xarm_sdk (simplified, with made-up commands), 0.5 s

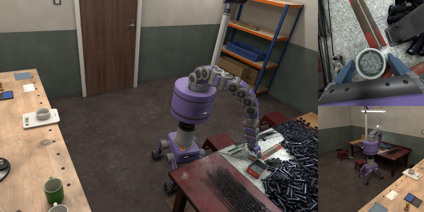R 435 414 40, -3 50 -87, 100 6 0, 94. Base. Camera 1424 -847 1241, -79 31 -53, 30 95 10
arm.set_servo_cartesian([435.0, 413.7, 39.6, 179.8, -30.0, 93.6])
arm.set_gripper_position(849)
base.move(0.0, 0.0, 0.0)

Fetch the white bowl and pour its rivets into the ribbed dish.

arm.set_servo_cartesian([434.7, 414.9, 35.0, 179.8, -30.0, 93.6])
arm.set_gripper_position(595)
base.move(0.1, 0.1, 0.0)
